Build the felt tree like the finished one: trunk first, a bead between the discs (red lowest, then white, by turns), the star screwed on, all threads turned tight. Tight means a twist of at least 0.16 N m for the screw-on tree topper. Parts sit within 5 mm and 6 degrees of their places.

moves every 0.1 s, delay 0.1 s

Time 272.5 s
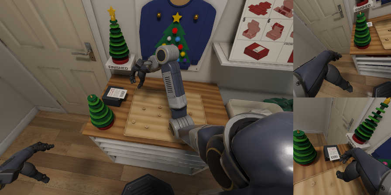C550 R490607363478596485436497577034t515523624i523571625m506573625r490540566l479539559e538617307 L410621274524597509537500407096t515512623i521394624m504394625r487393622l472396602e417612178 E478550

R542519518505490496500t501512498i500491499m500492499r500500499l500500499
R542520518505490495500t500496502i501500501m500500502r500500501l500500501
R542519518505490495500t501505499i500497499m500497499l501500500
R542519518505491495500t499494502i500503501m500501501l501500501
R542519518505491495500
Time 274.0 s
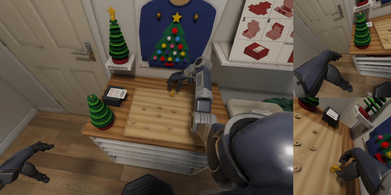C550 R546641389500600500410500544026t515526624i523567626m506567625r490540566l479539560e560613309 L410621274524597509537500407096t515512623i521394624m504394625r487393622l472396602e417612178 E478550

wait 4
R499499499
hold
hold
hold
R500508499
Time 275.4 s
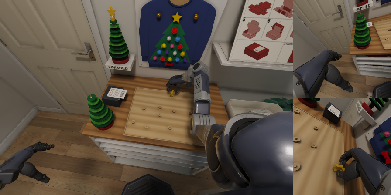C550 R545649389500600500410500545026t515526624i523567626m506567625r490540566l479539560e559615307 L410621274524597509537500407096t515512623i521394624m504394625r487393622l472396602e417612178 E478550

hold
R501499499t500505500i500495500m500495500
R501500499i500494500
Rt500505500i500494500m500495500
Rt500505500i500494500m500495500
Rt500504500i500494500m500495500
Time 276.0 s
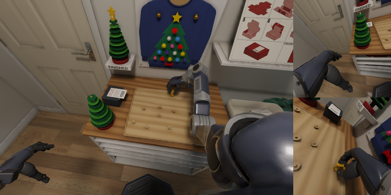C550 R545650389500600500411500545016t515531624i523561626m506562626r490540566l479539560e559616307 L410621274524597509537500407096t515512623i521394624m504394625r487393622l472396602e417612178 E478550

Rt500505500i500493500m500494500
Rt500505500i500493500m500494500
Rt500500499i500498500m500497500
Rt501507498i499496498m500497498r500500499l500500499
Rt501515495i498494497m500495497r500500497l500500497
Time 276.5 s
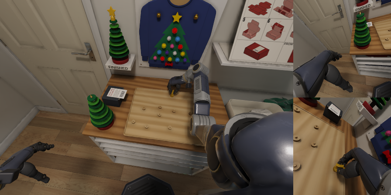C550 R545650389500600500411500545007t515534625i524555627m506556626r490540566l479539560e559615307 L410621274524597509537500407096t515512623i521394624m504394625r487393622l472396602e417612178 E478550

R500495499t502520493i498492496m500493496
R499488499i498491496r500500497l501500497
R498474499i498490496m499492496r500500497l501501498
R493463497t502517494l501501498
R479466494500504500500r500500497l500500498e497499502
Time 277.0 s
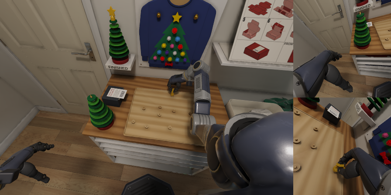C550 R545644389500600500411500545005t515536624i523555626m507556625r490540562l479540556e559615308 L410621274524597509537500407096t515512623i521394624m504394625r487393622l472396602e417612178 E478550

R464476491499509500500
R454486489499511500500r500501497l500500498
R451492488500512500500
R450495488500512500500
R451495488500511501500r500501498l500501498
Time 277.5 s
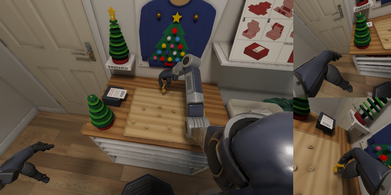C550 R525632384500600500419500558005t515536624i523555626m506556625r490541558l479540553e553618305 L410621274524597509537500407096t515512623i521394624m504394625r487393622l472396602e417612178 E478550

R451495488500511501500
R451495488500511500500
R451495489500511500500r499501499l500501499
R452495489500512500500
R452495488501512500500
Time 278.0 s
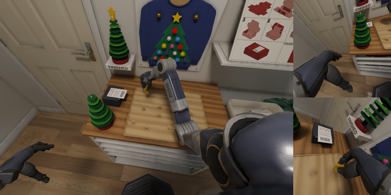C550 R495630378500600500435500576005t515536624i523555626m506556625r490542556l478541551e541621302 L410621274524597509537500407096t515512623i521394624m504394625r487393622l472396602e417612178 E478550

R454495488501511501500
R464496491500508501500
R476497494500506500500
R488498497
hold
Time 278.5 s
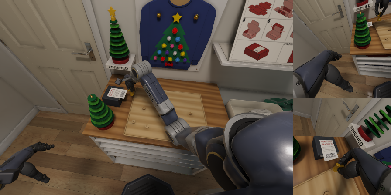C550 R476628373500600500447500585005t515536624i523555626m506556625r490542556l478542551e533619303 L410621274524597509537500407096t515512623i521394624m504394625r487393622l472396602e417612178 E478550

hold
hold
hold
hold
R502500499
hold
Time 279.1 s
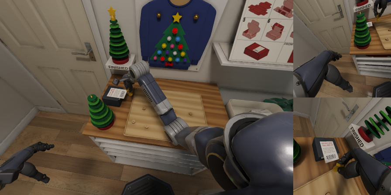C550 R475628373500600500448500585005t515536624i523555626m506556625r490542556l478542551e533619303 L410621274524597509537500407096t515512623i521394624m504394625r487393622l472396602e417612178 E478550

hold
hold
R501498500 L501498499
R501494500e501494502 L501494499e499495501
R501489499e501488501 L501489499e499489501
R501484499e501483500 L501484499e500484500
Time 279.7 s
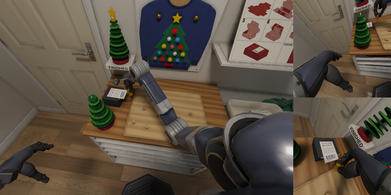C550 R475628373500600500448500585005t515536624i523555626m506556625r490542556l478542551e533620303 L410621274524597509537500407096t515512623i521394624m504394625r487393622l472396602e417612178 E478550

R502479499e500480501 L501480499e499480501
R502475499e499478502 L501475499e495478502
R501474499e498478503 L501474500e494478502
R500477500e499478502 L501477500e497479502
R501479500e500479501 L501480499e500480501
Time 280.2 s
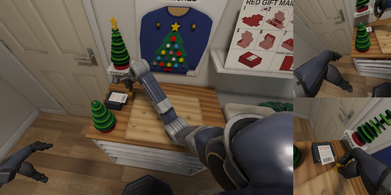C550 R475626373500600500448500585005t515536624i523555626m506556625r490542556l478542551e533620304 L410619274524597510537500407096t515512623i521394624m504394625r487393622l472396602e415612179 E478550

R501480499e500480500 L501480499e500480500
R501479499e499480500 L501479499e499480501
R501480499e500480500 L501480499e500480501
R501480499e500479501 L501480499e500480501
R501479499e500479501 L501479499e499480501
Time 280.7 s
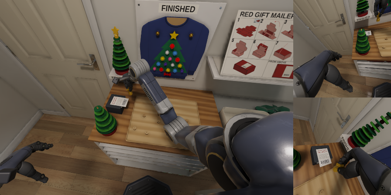C550 R475626373500600500448500585005t515536624i523555626m506556625r490542556l478542551e533620304 L410620274524597509537500407096t515512623i521394624m504394625r487393622l472396602e415612179 E478550

R501479500e499479501 L501479499e498480501
R502480500e500480500 L501481499e499480500
R502481499e500480500 L501481499e500480500
R501479499e500480500 L501479499e499480501
R501480499e499480500 L502480500e500481501
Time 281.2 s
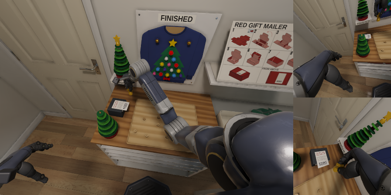C550 R475626373500600500448500585005t515536624i523555626m506556625r490542556l478542550e533620304 L410619274524597509537500407096t515512623i521394624m504394625r487393622l472396602e415612178 E478550

R501480499e500479500 L502480500e499480501
R501479499e500479501 L501479499e499479501
R501479499e500479501 L501480499e500480500
R501483499e500481499 L501483499e503481500
R501488499e501484498 L501487499e505484499
